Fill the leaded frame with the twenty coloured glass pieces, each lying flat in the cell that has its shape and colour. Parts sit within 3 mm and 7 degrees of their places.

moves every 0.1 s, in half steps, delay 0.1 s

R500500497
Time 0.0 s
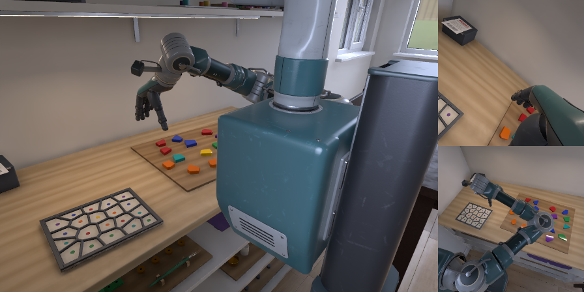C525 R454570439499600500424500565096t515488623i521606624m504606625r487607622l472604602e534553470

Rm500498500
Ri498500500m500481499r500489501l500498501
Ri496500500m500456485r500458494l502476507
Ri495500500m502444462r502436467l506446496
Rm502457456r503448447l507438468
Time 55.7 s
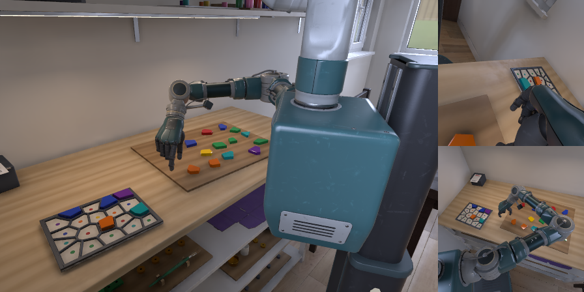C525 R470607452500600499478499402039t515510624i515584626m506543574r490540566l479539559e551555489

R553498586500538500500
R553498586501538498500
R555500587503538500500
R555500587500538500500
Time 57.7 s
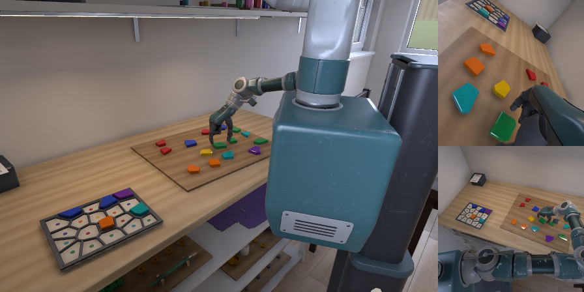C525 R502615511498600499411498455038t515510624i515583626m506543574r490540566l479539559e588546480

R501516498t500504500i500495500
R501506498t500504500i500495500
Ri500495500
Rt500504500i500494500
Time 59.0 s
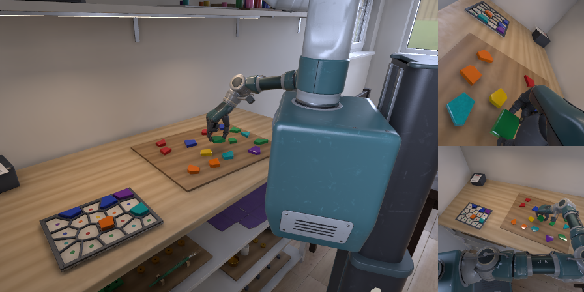C525 R499609506498600499412497453026t515517624i515574625m506543569r491540562l479540556e589545480

R454492402500492500500t500511498m500500497l500500498
R453496401500492500500m500500497r499500497l500501498
R451498399500492500500
R452498398500492500500m500501498r500501498l500501498
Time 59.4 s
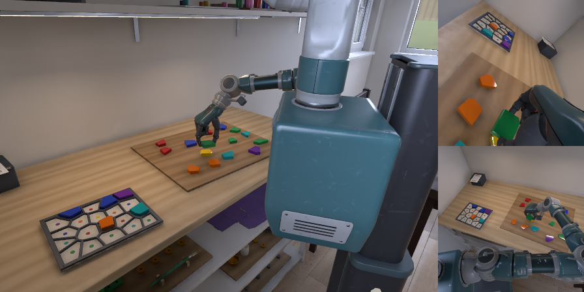C525 R490607486498600499414498449026t515517624i515574625m506544566r490540559l479540553e587545480

R454498399500492500500
R454498399500492500500
R453498401500492500500m500501499r499501499l500501499
R453498401499492502500
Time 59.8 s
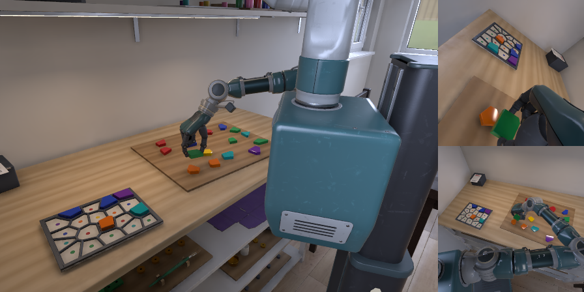C525 R480607465499600500417499444027t515517624i515574625m506544564r491541557l479541552e579547484

R454498399499494502500
R456500400500494500500r500502499
R456498400500492500500
R454498399500492500500e410524508
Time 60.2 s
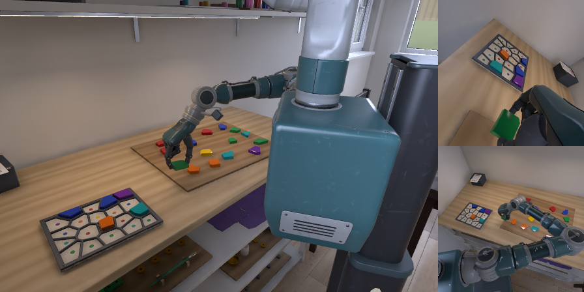C525 R470607444499600499420499440027t515517624i515574625m506545563r490542556l478542551e564552488

R454498399502492501500e402516502
R454498399502492501500
R456498400500492500500
R456498400500492500500
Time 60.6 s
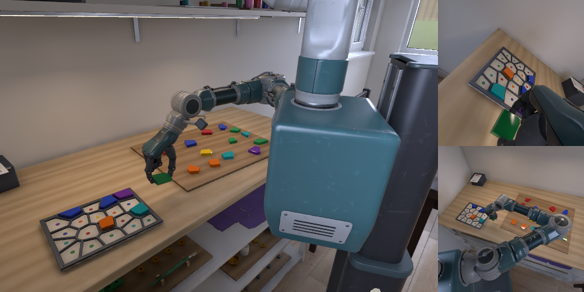C525 R460607423500600500424500435027t515517624i515574625m506545563r490543556l478542551e543557488

R456500400500494500500
R454502399499494502500
R456506400499492502500
R456510403502492501500e403514450
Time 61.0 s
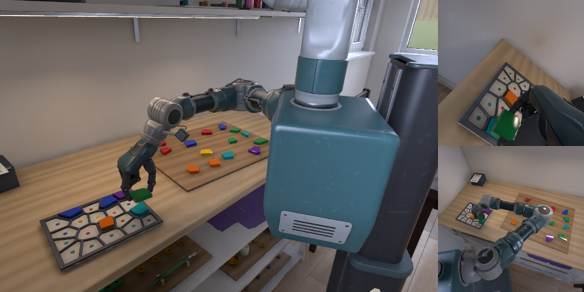C525 R450607402500600500427500431027t515517624i515574625m506545563r490543556l478542551e520562482

R462516414502494501500e416512448
R469520428500494500500e436516455
R480522449e460518467
R487520468499498502500e477514478
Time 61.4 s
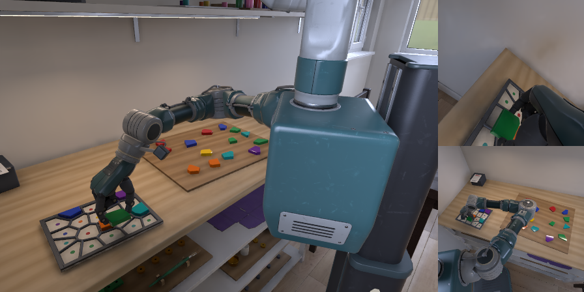C525 R441610384501600500431501427027t515517624i515574625m506545563r490543556l478542551e502566471

R496512486
hold
R501498498
hold
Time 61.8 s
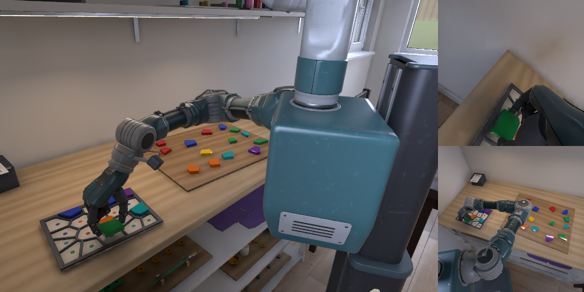C525 R439613381500600500432500427027t515517624i515574625m506545563r490543556l478542551e499567469

hold
R501508498
R500518500502498501500
R502522501
R501520498t500508499i501492499
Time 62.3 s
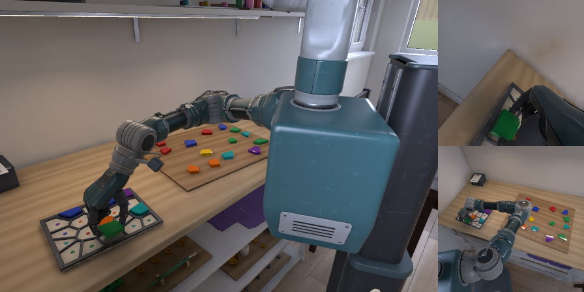C525 R439615381500600500432500427027t515517624i515574625m506545563r490543556l478542551e499568469

R501514498t500503500i500497500
Rt500499500i500501500
Rt500499500i500501500
Rt500498500i500502500
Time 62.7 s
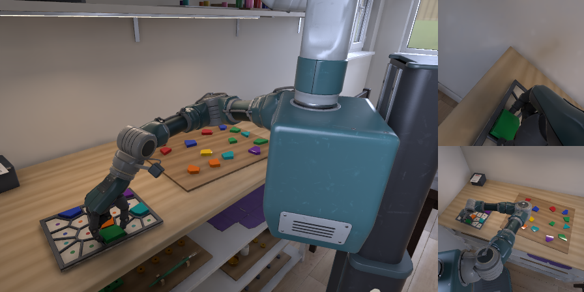C525 R439618381500600500432500426029t515516624i514575625m506545563r490543556l478542551e499570468

Rt500498500i500502500
Rt500496500i500504500
Rt500498500i500504500m500500501r500499501l500500501
Rm500499505r500498504l500498504
